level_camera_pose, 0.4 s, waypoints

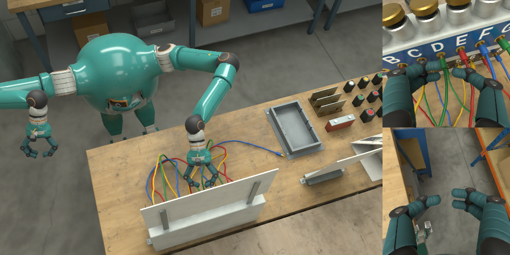R -571 1291 612, -13 82 -56, -98 -18 -4, 18, tips 0 -18 129, 12 17 131, -12 17 130. L 46 1308 498, 12 65 -75, -99 16 -3, 18, tips 0 18 130, 12 -17 130, -12 -18 131. Base. Camera 2390, 0 87 50, 100 0 0
R357823403487582444402482496018t500500500i500500500m500500500 L511827374512565425401516497018t500500500i500500500m500500500 B500500500

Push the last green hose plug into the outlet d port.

R357823403487582444402482496019 L512831373513565425401516497018t500501500
